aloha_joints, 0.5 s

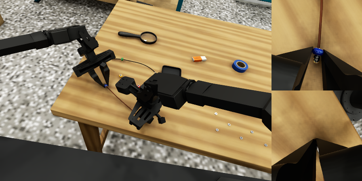R joints 52 11 112 -4 55 -7, 297 -182 13, 6 -1 -100, -88 47 -6, 2. L joints 44 53 45 30 77 78, 418 -13 13, -26 -42 -87, -65 74 -16, 13. Camera -13 -142 565, 61 1 -79, 13 -99 8
[0.770, 0.923, 0.792, 0.516, 1.339, 1.354, 0.19, 0.913, 0.196, 1.963, -0.070, 0.954, -0.130, 0.03]

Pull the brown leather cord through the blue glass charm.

[0.769, 0.922, 0.792, 0.520, 1.332, 1.354, 0.39, 0.911, 0.190, 1.972, -0.071, 0.953, -0.129, 0.24]
